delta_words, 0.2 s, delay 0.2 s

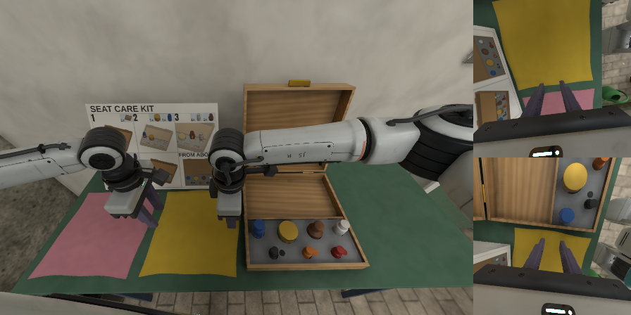R -13 464 215, 1 100 0, -2 0 -100, 38. L -231 464 219, 0 100 0, -1 0 -100, 40. Base. Head 8 46. Camera 537, 0 72 69, 100 0 0

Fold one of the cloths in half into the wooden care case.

R left 3 down 28 near 1 tipnear 1 ccw 1 L left 2 down 27 B500500500 E500500
